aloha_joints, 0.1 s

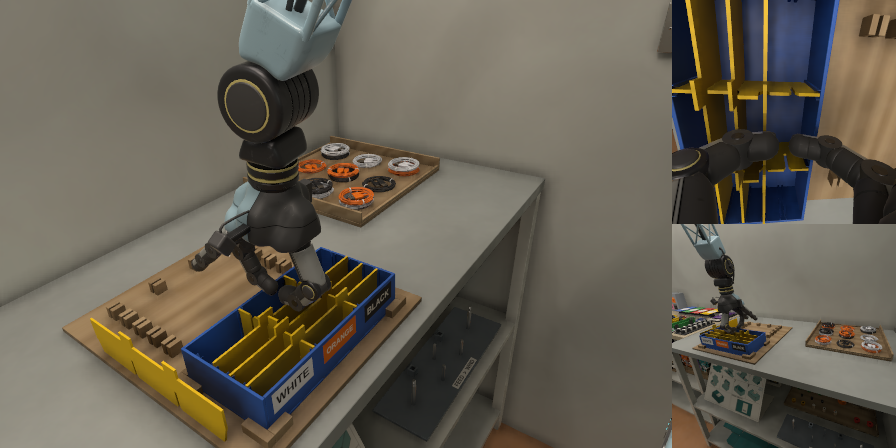R joints -19 31 -3 121 1 23 9, 615 158 937, 10 1 -99, 99 12 10, 8, tips 0 -17 157, 30 125 157, 0 15 160, -30 125 157. Torso joints 550. Base. Camera 180 476 1339, 62 -62 -49, -73 -68 -5
[-0.328, 0.537, -0.049, 2.110, 0.020, 0.394, 0.152, 0.05, 0.000, -0.017, 0.157, 0.030, 0.125, 0.157, 0.000, 0.015, 0.160, -0.030, 0.125, 0.157, 0.550, 0.000, 0.000, 0.000]

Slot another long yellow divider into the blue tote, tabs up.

[-0.329, 0.550, -0.050, 2.112, 0.020, 0.378, 0.154, 0.06, 0.000, -0.018, 0.158, 0.030, 0.125, 0.157, 0.000, 0.015, 0.160, -0.030, 0.124, 0.158, 0.550, 0.000, 0.000, 0.000]
